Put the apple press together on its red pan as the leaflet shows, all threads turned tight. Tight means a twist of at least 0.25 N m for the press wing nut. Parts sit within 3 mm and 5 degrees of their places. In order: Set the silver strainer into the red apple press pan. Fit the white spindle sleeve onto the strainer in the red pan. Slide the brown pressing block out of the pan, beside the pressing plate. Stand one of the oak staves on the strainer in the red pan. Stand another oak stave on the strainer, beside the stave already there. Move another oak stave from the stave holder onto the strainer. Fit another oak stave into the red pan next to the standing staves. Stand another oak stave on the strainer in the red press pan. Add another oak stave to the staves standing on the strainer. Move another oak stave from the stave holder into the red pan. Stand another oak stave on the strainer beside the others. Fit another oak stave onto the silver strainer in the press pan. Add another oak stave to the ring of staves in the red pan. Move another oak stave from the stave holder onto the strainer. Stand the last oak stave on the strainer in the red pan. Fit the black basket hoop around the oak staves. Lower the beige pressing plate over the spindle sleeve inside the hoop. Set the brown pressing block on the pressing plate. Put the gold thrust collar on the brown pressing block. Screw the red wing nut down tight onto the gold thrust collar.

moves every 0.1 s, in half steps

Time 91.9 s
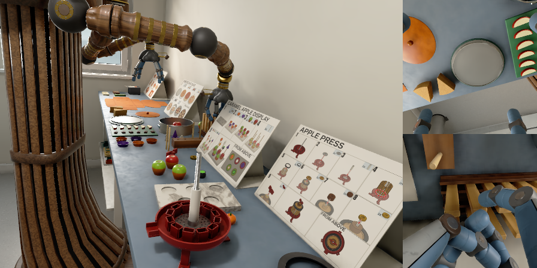C516 R529583627495599513539490591000t500534621i530500679m500530679r518500647e500488521 L420544709500600500572500431195t500610679i610500679m500390679r390500679e325517701

R498518497
R498510497t500500499
R498502497
hold
hold
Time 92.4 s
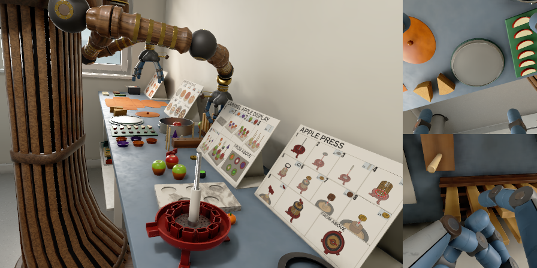C516 R529586627495599513539490591000t500534619i530500679m500530679r518500648e499490521 L420544709500600500572500431195t500610679i610500679m500390679r390500679e325517701

Rt500500501
Rt500500502
Rt500500502
R499498498
hold
Rt500499499
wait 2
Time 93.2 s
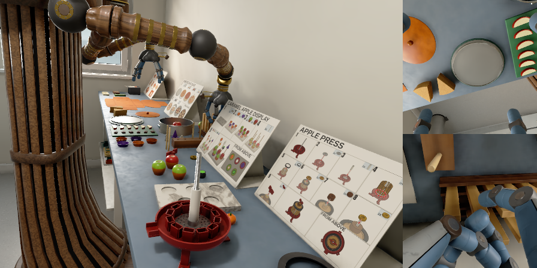C516 R529586627495599513539490591000t500534619i530500679m500530679r518500648e499490522 L420544709500600500572500431195t500610679i610500679m500390679r390500679e325517701

Ri495500500m500495500
Rt500500501
Rt500500502i495500500m500495500
Ri495500500m500495500
Rt500500502i495500500m500495500
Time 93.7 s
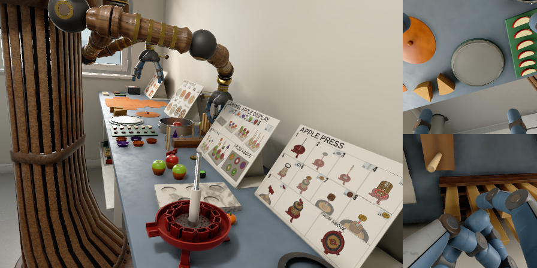C516 R529586627495599513539490591000t500534621i525500679m500525680r518500647e499490522 L420544709500600500572500431195t500610679i610500679m500390679r390500679e325517701

Ri495500500m500495500
Rt500500499i495500500m500495500
Ri495500500m500495500
Ri495500499m501495499
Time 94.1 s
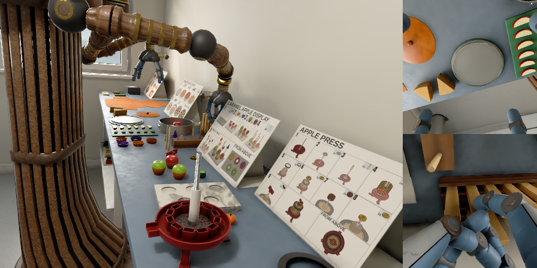C516 R529586627495599513539490591000t500534620i520500679m499520680r518500648e499490522 L420544709500600500572500431195t500610679i610500679m500390679r390500679e325517701

Ri495501499m502495499
Rt500500501i495503499m503494499
Rt500500502i495504499m504494499
R497496499i495506499m505492497
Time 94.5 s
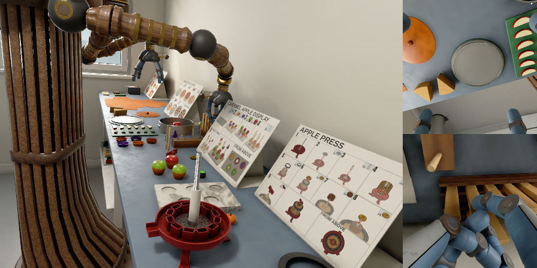C516 R529585627495599513539490591000t500534620i518499680m499518681r518500647e499490522 L420544709500600500572500431195t500610679i610500679m500390679r390500679e325517701

R499486498i494507499m506489495
R498470497
R495442496e504468500
R491418496e505452493
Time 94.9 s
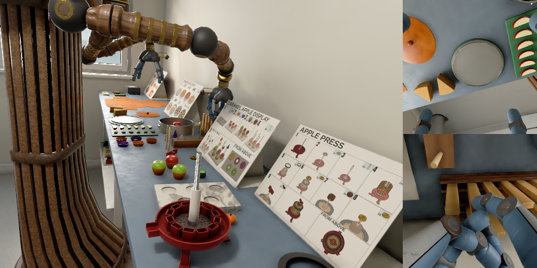C516 R529579627495599513539490591000t500534620i519500682m499519682r518500648e500486520 L420544709500600500572500431195t500610679i610500679m500390679r390500679e325517701

R489402493e506446490
R486396487e505448485
R483400471498494501500e505448474
R480412449498488501500e506454450
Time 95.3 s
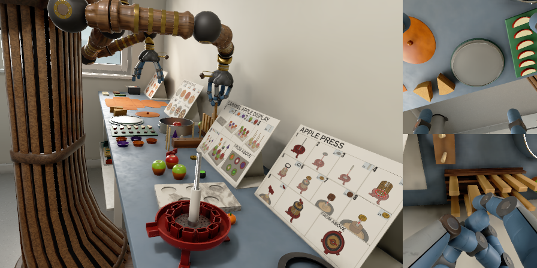C516 R526558624495599513538490592000t500534620i519500682m499519682r518500648e502474514 L420544709500600500572500431195t500610679i610500679m500390679r390500679e325517701

R476434424501484502500e507462424
R473458402499480503500e505476414
R473470395499476503500e501486407
R472478393499476503500e497488407
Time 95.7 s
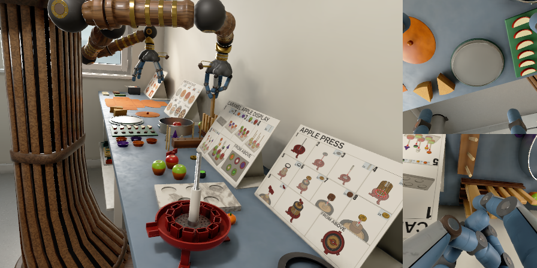C516 R521547605494599512524489597000t500534621i519500682m499519682r518500648e503467494 L420544709500600500572500431195t500610679i610500679m500390679r390500679e325517701

R472484393499476503500e491488406
R472484393498476501500e487492406
R477484393498476501500e483496412
R479486392499476503500e479496413
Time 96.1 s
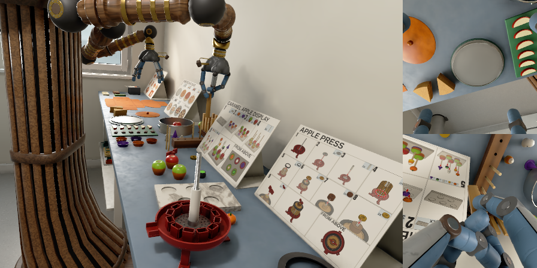C516 R516543582492599511506489599000t500534620i519500682m499519682r518500648e500464472 L420544709501600500572500431195t500610679i610500679m500390679r390500679e325517701

R480490391499476503500e475498413
R482490390498476501500e470500413
R484492389498476501500e465500412
R485494391499476503500e461496418
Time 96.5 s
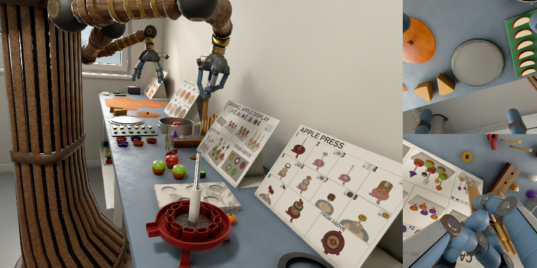C516 R513541561491599510491490599000t500534620i519500682m499519682r518500647e492463451 L420544709500600500572500431195t500610679i610500679m500390679r390500679e325517701

R488496391499476503500
R489496390498476501500
R489498390498476501500e450504423
R489498390498476501500e446496427
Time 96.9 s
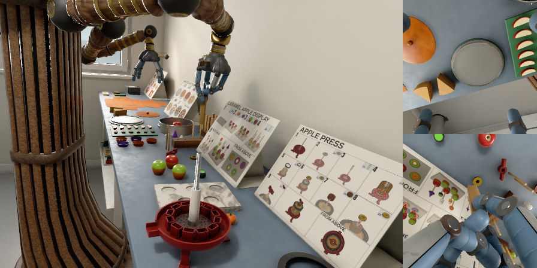C516 R510540535489599507471490595000t500534620i519500682m499519682r518500648e481464432 L420544709500600500572500431195t500610679i610500679m500390679r390500679e325518701

R491500389498476501500e443498431
R490498392498476501500e442506432
R491498394498478501500e438502434
R492500391498478501500e437502440
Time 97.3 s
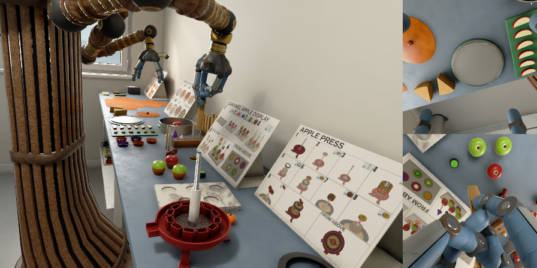C516 R508540511487599505454490588000t500534620i519500682m499519682r518500647e467464416 L420544709500600500572500431195t500610679i610500679m500390679r390500679e325517701

R492500391498476501500e433502442
R490498392498476501500e436502450
R490500392498478501500e431504450
R491498394500478500500e434500458
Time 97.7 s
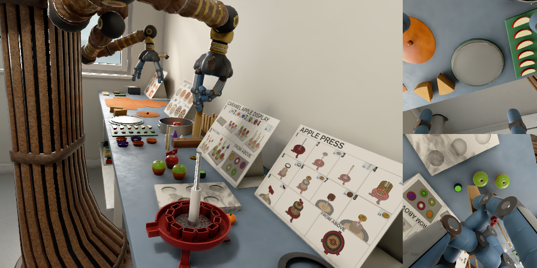C516 R506540487486599503439490579000t500534621i519500682m499519682r518500648e452465404 L420544709501600500572500431195t500610679i610500679m500390679r390500679e325517701

R491498394499476498500e434498462
R491498394497476499500e436498466
R490500392498478501500e434504467
R490500392498478501500e437502472
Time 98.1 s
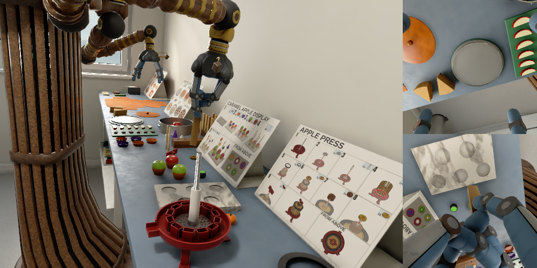C516 R505540464486599500426490567000t500534620i519500682m499519682r518500647e436465395 L420544709500600500572500431195t500610679i610500679m500390679r390500679e326517701

R491498394499478498500e440498477
R491498394499476498500e439498478
R490498395497476499500e446496483
R491502397498478501500e452500486
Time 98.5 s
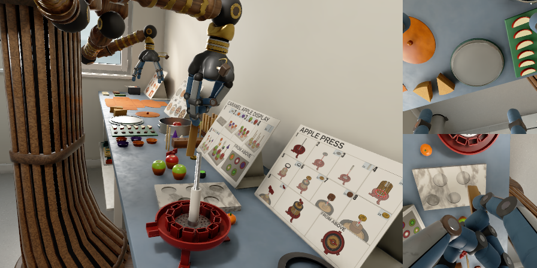C516 R503540440487599498415490553000t500534621i519500682m499519682r518500648e422465390 L420544708500600500572500431195t500610679i610500679m500390679r390500679e326518701

R491520406498480501500e458512488
R493548421499482498500e466530490
R496576449499488498500e483540494
R498592480e498548497
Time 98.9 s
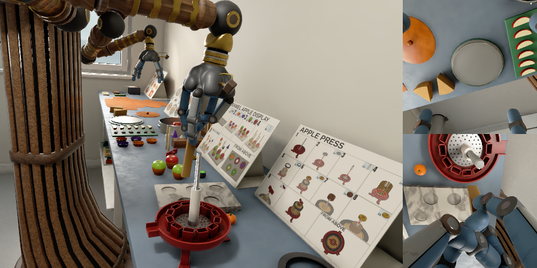C516 R502550423487599497409489541000t500534620i519500682m499519681r518500648e415471388 L420544708501600500572500431195t500610679i610500679m500390679r390500679e326517701

R499582498
R499558503
R497530502
hold
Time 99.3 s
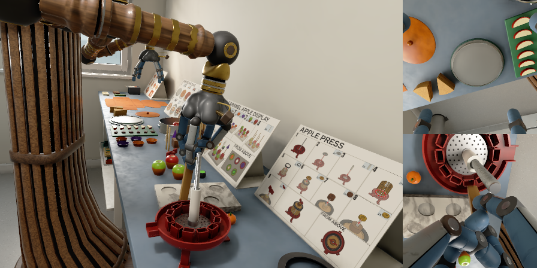C516 R502564422487599496409489541000t500534621i519500682m499519681r518500648e415479388 L420544708500600500572500431195t500610679i610500679m500390679r390500679e326517701

hold
hold
hold
hold
R499498503
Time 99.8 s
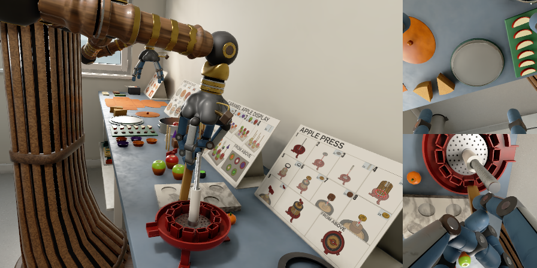C516 R502564422487599496409490541000t500534620i519500682m499519681r518500648e415479388 L420544708500600500572500431195t500610679i610500679m500390679r390500679e326517701

hold
R499500503
hold
hold
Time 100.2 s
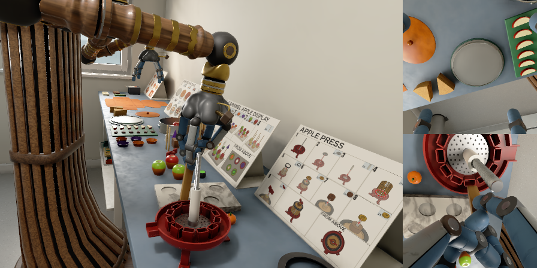C516 R502564423487599496409490541000t500534621i519500682m499519682r518500648e415479388 L420544709500600500572500431195t500610679i610500679m500390679r390500679e326517701

hold
R497496502495500496500
R497496502491500493500
R497496502490500492500
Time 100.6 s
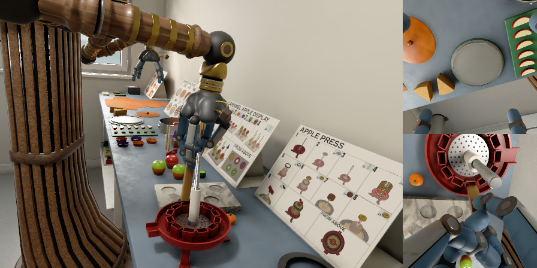C516 R502564423491599492409495541000t500534620i519500682m499519681r518500648e415479388 L420544708500600500572500431195t500610679i610500679m500390679r390500679e326517701

R498496501493498492500
R498496501497498495500
R497498499499500498500
hold
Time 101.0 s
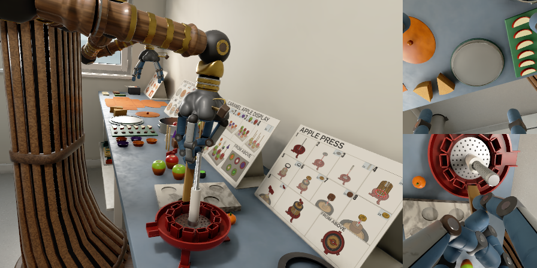C516 R502563423494599489409498541000t500534621i519500682m499519681r518500648e413478387 L420544709500600500572500431195t500610679i610500679m500390679r390500679e326517701

R498498501
hold
R494500501501494497500
R490502499503488494500
R492506498501490495500
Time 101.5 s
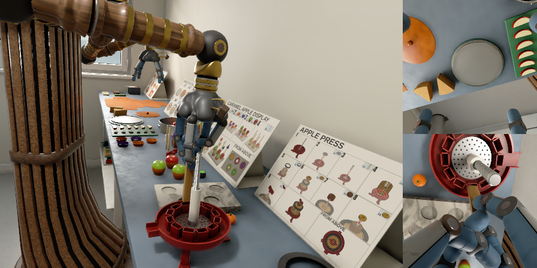C516 R502564423495599490407499538000t500534621i519500682m499519681r518500648e411479387 L420544709500600500572500431195t500610679i610500679m500390679r390500679e326517701

R495508499
R498512501
R498514501e503504501
R498508501e505498501
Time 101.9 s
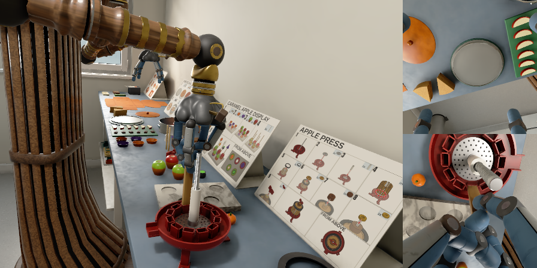C516 R502566423497599490406501535000t500534621i519500682m499519681r518500647e410480387 L420544708500600500572500431195t500610679i610500679m500390679r390500679e326517701

hold
hold
hold
hold
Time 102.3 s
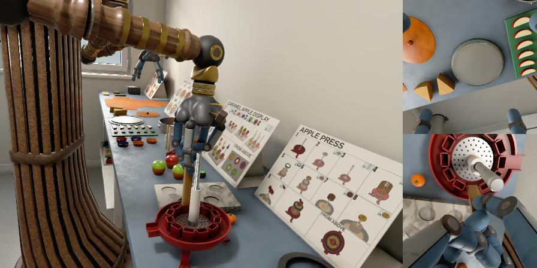C516 R501567423497599490406501535000t500534621i519500682m499519681r518500648e410479387 L420544709500600500572500431195t500610679i610500679m500390679r390500679e326517701

hold
R498510501
R498520501
R498524501
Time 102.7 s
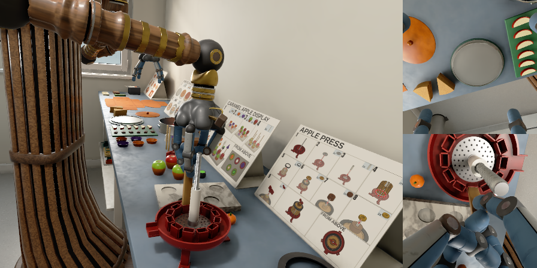C516 R502570423497599490406501535000t500534621i519500682m499519681r518500647e410481387 L420544709500600500572500431195t500610679i610500679m500390679r390500679e326517701

R498522501
R497512499
R497502499
Rt500500499i498500498m501496497
Ri499500498
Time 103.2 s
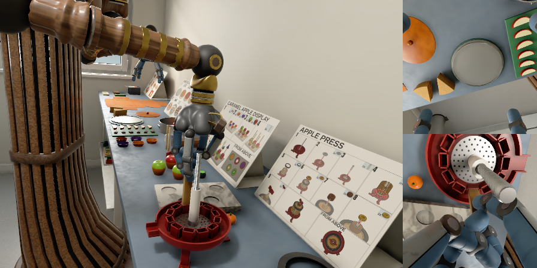C516 R501572423497599490406501535000t500534620i519500682m499518681r518500648e411483387 L420544709500600500572500431195t500610679i610500679m500390679r390500679e326517701

Rt500500501i505500500m501505500
Ri505502500
Ri507504501m502505500
Rt500500501i505502501m501507501
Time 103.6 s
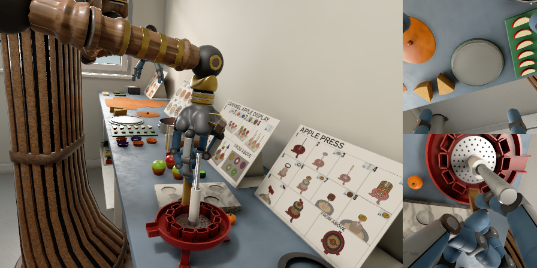C516 R502572423497599490406501535000t500534621i523500682m500521681r518500647e411483387 L420544708500600500572500431195t500610679i610500679m500390679r390500679e326517701

Ri504500500m500505500
Rt500500499i505499500m499505500
Rt500499499i505499500m499505500
Rm500504499
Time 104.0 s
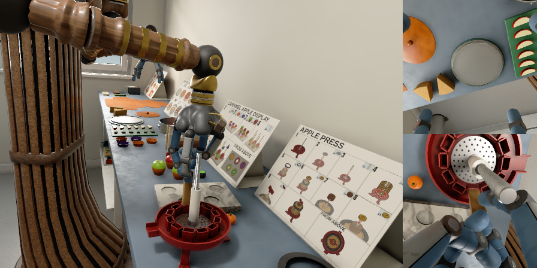C516 R502572423497599490406501535000t500534620i530501682m500528680r518500648e411483387 L420544709500600500572500431195t500610679i610500679m500390679r390500679e326517701

Ri503499499
Rt500500502m500501499
Rm500500499
Ri498500498
Rt500500501
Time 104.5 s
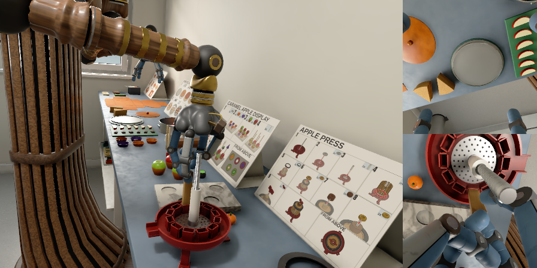C516 R502572423497599490406501535000t500534621i532500681m500530679r518500647e411483387 L420544709500600500572500431195t500610679i610500679m500390679r390500679e326517701

R498496501i498500498
R498484501t500500499i499500499
R498466504
R500450523500506500500
